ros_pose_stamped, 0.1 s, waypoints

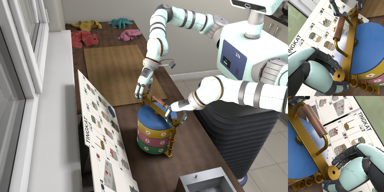R 551 70 211, -1 0 -100, 77 64 -1, 35, tips 13 15 104, 17 64 105, 4 63 106. L 477 245 211, 0 0 -100, -92 38 0, 23, tips 14 -21 105, 18 -57 106, 3 -56 106. Base. Camera 777 778 796, -24 -75 -62, -96 26 5
right_pose: {position: {x: 0.5511, y: 0.0695, z: 0.2115}, orientation: {x: -0.425, y: -0.905, z: 0.003, w: 0.002}}
right_gripper: {position: 0.0354}
right_thumb: {thumb_x: 0.0133, thumb_y: 0.0154, thumb_z: 0.1043}
right_index: {index_x: 0.0173, index_y: 0.0635, index_z: 0.1053}
right_middle: {middle_x: 0.0035, middle_y: 0.0632, middle_z: 0.1056}
left_pose: {position: {x: 0.4766, y: 0.2453, z: 0.2114}, orientation: {x: 0.557, y: -0.831, z: 0.002, w: 0.001}}
left_gripper: {position: 0.0233}
left_thumb: {thumb_x: 0.0138, thumb_y: -0.0207, thumb_z: 0.1050}
left_index: {index_x: 0.0181, index_y: -0.0572, index_z: 0.1056}
left_middle: {middle_x: 0.0033, middle_y: -0.0560, middle_z: 0.1057}
base: {forward: 0.0000, left: 0.0000, turn_left: 0.000}

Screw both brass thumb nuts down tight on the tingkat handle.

right_pose: {position: {x: 0.5514, y: 0.0694, z: 0.2117}, orientation: {x: -0.387, y: -0.922, z: 0.000, w: 0.000}}
right_thumb: {thumb_x: 0.0131, thumb_y: 0.0153, thumb_z: 0.1042}
right_index: {index_x: 0.0173, index_y: 0.0634, index_z: 0.1053}
right_middle: {middle_x: 0.0040, middle_y: 0.0635, middle_z: 0.1055}
left_pose: {position: {x: 0.4766, y: 0.2456, z: 0.2113}, orientation: {x: 0.604, y: -0.797, z: 0.002, w: 0.000}}
left_gripper: {position: 0.0260}
left_thumb: {thumb_x: 0.0137, thumb_y: -0.0193, thumb_z: 0.1050}
left_index: {index_x: 0.0181, index_y: -0.0592, index_z: 0.1056}
left_middle: {middle_x: 0.0033, middle_y: -0.0585, middle_z: 0.1057}
base: {forward: 0.0001, left: -0.0001, turn_left: 0.000}
